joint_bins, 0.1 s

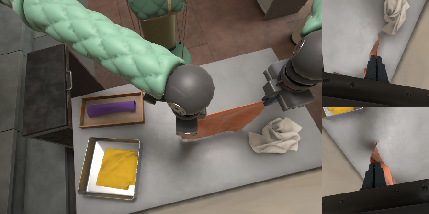R joints 124 20 -120 76 124 -83 150, 897 -60 337, -1 0 -100, -97 24 0, 3. L joints 127 29 -124 80 -57 83 -50, 894 184 337, 0 1 -100, 100 1 0, 2. Torso joints 569. Base. Camera 1028 -109 830, -36 -2 -93, 21 97 -10

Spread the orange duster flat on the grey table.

128 128 128 128 128 128 128 13 128 128 128 128 128 128 128 0 128 128 128 128
